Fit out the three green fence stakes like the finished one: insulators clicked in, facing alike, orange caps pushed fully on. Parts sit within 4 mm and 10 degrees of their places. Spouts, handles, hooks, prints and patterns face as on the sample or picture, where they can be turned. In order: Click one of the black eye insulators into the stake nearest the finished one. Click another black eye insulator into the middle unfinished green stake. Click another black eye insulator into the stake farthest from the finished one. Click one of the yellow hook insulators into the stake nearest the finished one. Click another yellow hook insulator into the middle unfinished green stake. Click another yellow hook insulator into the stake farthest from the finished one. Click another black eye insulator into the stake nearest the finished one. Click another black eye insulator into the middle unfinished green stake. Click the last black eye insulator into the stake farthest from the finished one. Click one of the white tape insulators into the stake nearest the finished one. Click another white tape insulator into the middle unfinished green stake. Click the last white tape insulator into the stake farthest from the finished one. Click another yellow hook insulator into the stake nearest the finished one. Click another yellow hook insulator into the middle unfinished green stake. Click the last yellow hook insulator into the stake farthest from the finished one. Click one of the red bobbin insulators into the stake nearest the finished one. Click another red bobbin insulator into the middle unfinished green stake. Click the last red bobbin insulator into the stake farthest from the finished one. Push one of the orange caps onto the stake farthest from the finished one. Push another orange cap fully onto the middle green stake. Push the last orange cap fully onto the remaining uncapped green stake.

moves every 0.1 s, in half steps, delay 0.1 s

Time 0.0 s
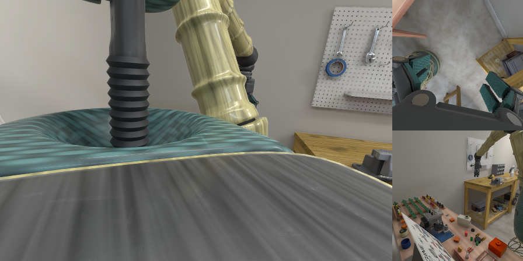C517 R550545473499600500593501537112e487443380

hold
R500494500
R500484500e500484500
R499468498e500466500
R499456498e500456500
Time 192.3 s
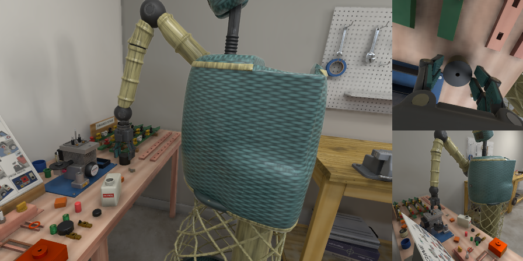C517 R413620510500600500598500479069e449447513

R500500500500500500486
R500500500
hold
hold
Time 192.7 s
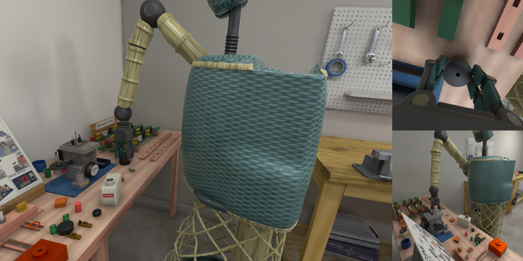C517 R413620510500600500598500479056e449448513

hold
hold
R500500500500500500497
hold
hold
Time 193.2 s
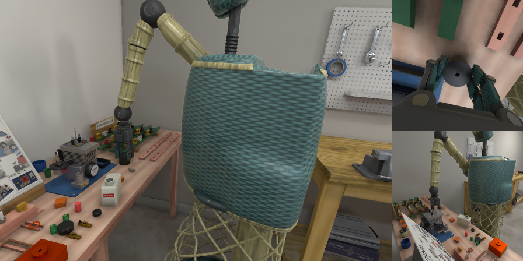C517 R413620510500600500598500479055e449448513

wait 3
R508494493
R517488488
R524490483
R527496480
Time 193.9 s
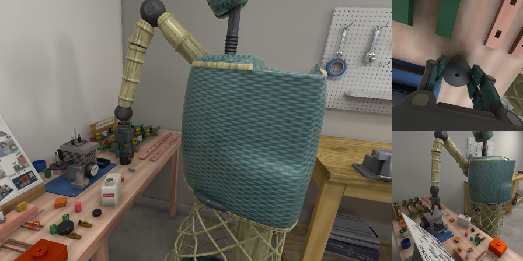C517 R415619509500600500598500480055e450446511

R522504484
R516510490
R509510495
hold
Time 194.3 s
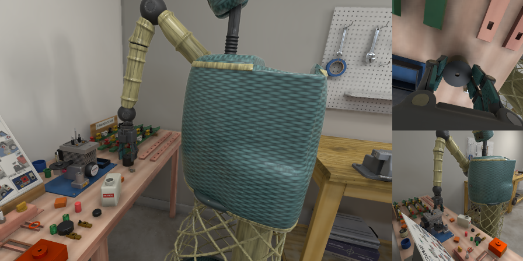C517 R419620505500600500598500480055e450445508

hold
R500500500500500500514
hold
hold
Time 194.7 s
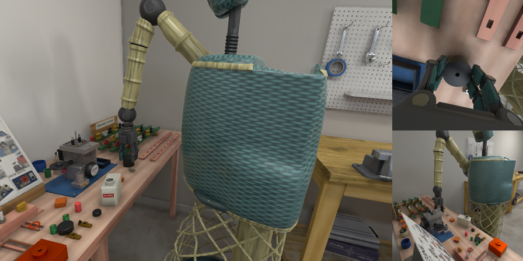C517 R420620505500600500598500479056e450446507

hold
hold
hold
R500476500
R501452496500498500500
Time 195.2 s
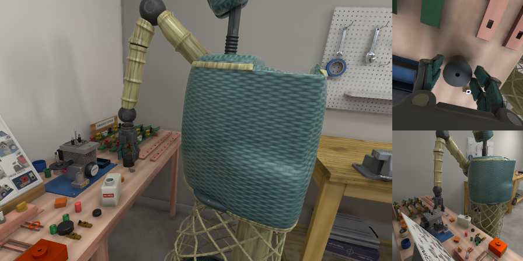C517 R420620505500600500598500479070e450446507

R502444480500484500500e541458503
R502452463500466500497e535466499
R500472462500444500500e520480504
R499488465499426498494e507496515
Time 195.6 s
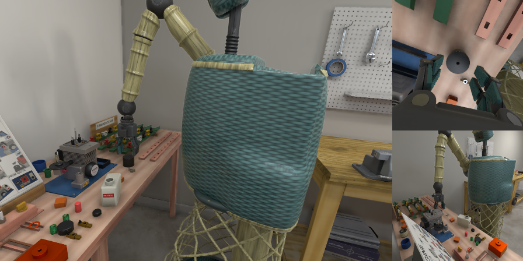C517 R420610501499600500600501492069e458438507

R499498466499418498500e499504523
R500498468500416500497e498506526
R502498468500416500500e497506528
R502500468499416498497
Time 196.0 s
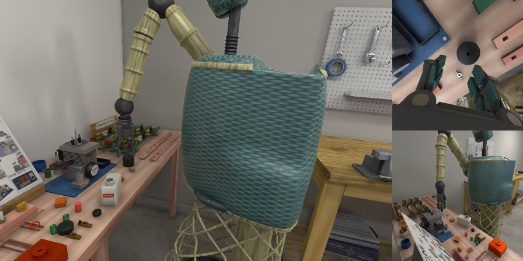C517 R420608495500600500591500542060e458438511

R502500468499416498500
R500500468500416500497
R502500468500418500500e491518537
R501500466499418498497
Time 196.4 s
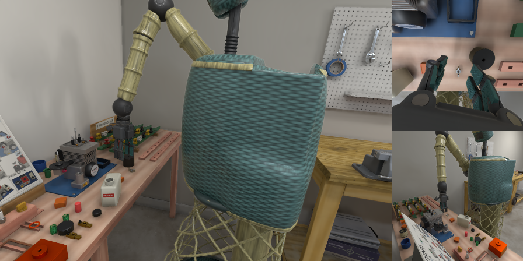C517 R420608487500600500540500592054e457440517

R500502468499416498500
R501500470500416500496e486526541
R502500468500416500500e487528542
R501500466499418498500e484532541
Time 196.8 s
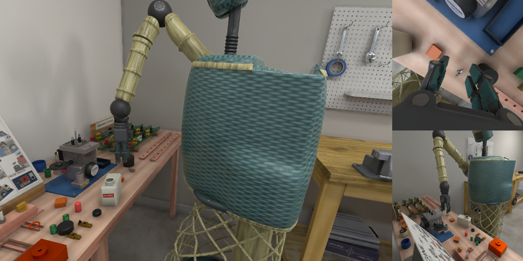C517 R420608480500600500478500597047e454445526

R502502468499416498500e483534537
R502502468500416500500e484534533
R502502468500416500500e482536529
R501506466499422498500e479536520
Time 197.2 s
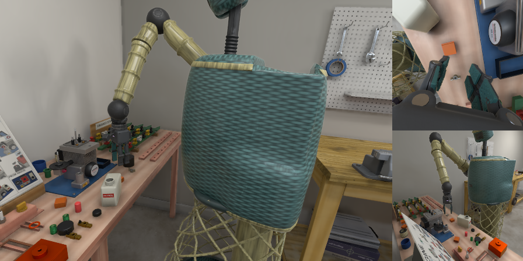C517 R421608473500600500424500565047e451452534

R501518460499446498500e472532493
R502532455500472500500e465528465
R502540468500490500500e469526464
R500538487e477522474
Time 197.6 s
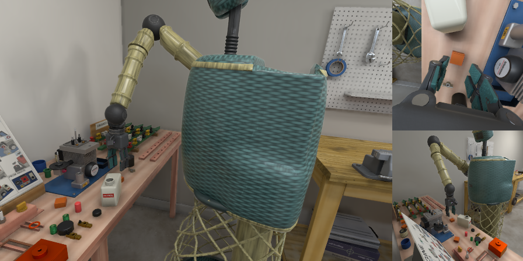C517 R421612465500600500404500529047e445459533

R500528500498500501500e487514487
R499512504e494506496
R500504500e497502499
Re499500498
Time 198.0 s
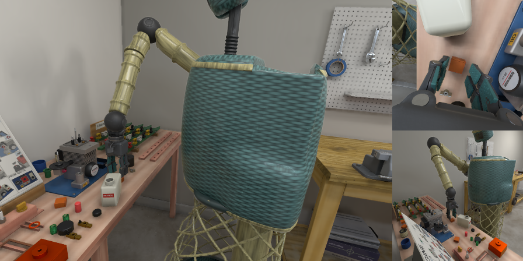C517 R421618464500600500404500527047e441463530

hold
hold
hold
R504516499
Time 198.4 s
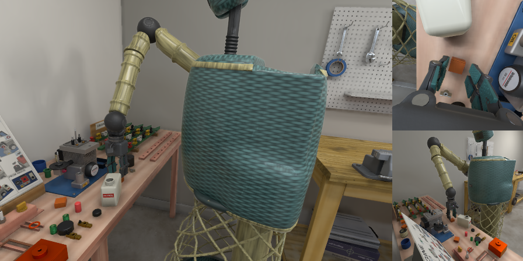C517 R421619463500600500404500528047e441463529

R503532497
R501536497500502500500e482522483
R500532500e484520489
R502522499e489514491
